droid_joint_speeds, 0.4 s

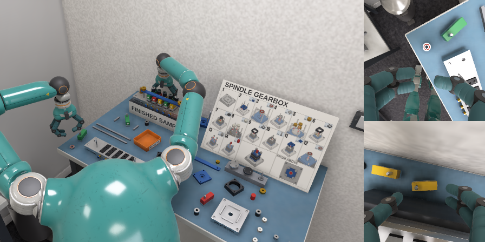R joints 131 63 -109 52 110 -78 138, 692 -377 85, 18 -11 -98, -57 -82 -1, 69, tips 0 -44 146, 12 42 147, -12 42 146. L joints 136 63 -88 105 -67 87 -10, 478 110 114, 0 0 -100, 18 -98 0, 26, tips 0 22 129, 12 -21 131, -12 -21 131. Torso joints 376. Base. Camera -625 52 1014, 73 -30 -62, -33 -94 7

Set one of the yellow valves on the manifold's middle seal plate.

[-0.03, -0.02, 0.01, -0.03, 0.00, 0.02, -0.01, 0.45, 0.000, 0.000, 0.000, 0.000, 0.000, 0.000, 0.000, 0.000, 0.000, 0.00, 0.00, 0.00, 0.00, 0.00, 0.00, 0.00, 0.79, 0.000, 0.000, 0.000, 0.000, 0.000, 0.000, 0.000, 0.000, 0.000, 0.000, 0.000, 0.000, 0.000]
